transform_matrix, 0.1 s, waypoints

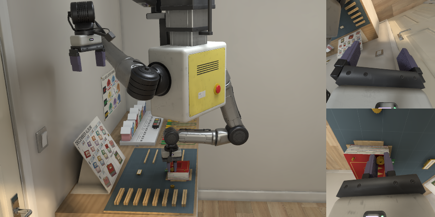R 203 -125 69, 0 0 -100, 71 71 0, 19. L 140 391 671, -3 -1 -100, -1 100 -1, 94. Base. Camera -829 1178 855, 61 -74 -27, -78 -63 -3
right matrix: -0.708 0.706 -0.002 0.203 0.706 0.708 0.000 -0.125 0.002 -0.002 -1.000 0.069; gripper: 0.019
left matrix: -1.000 -0.008 -0.029 0.140 -0.008 1.000 -0.015 0.391 0.029 -0.014 -0.999 0.671; gripper: 0.094
base: 0.000 0.000 0.000

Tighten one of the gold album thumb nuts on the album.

right matrix: -0.455 0.891 -0.002 0.203 0.891 0.455 0.001 -0.125 0.002 -0.002 -1.000 0.069; gripper: 0.000
left matrix: -1.000 -0.008 -0.029 0.140 -0.008 1.000 -0.015 0.391 0.029 -0.015 -0.999 0.670
